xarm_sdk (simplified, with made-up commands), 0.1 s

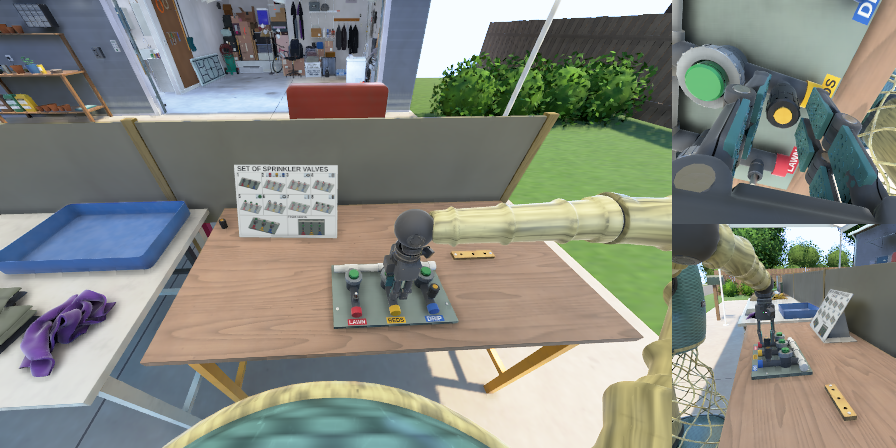R 502 -178 99, 0 0 -100, -100 -7 0, 35. Base. Head 0 41. Camera 135 -1 662, 76 -1 -65, -1 -100 0
arm.set_servo_cartesian([502.3, -177.8, 98.8, 179.9, -0.1, -86.0])
arm.set_gripper_position(265)
base.move(0.0, 0.0, 0.0)
head.move(-0.4, 40.9)

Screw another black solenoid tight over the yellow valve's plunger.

arm.set_servo_cartesian([502.4, -178.0, 99.7, 180.4, -0.2, -65.0])
arm.set_gripper_position(264)
base.move(0.1, 0.0, 0.0)
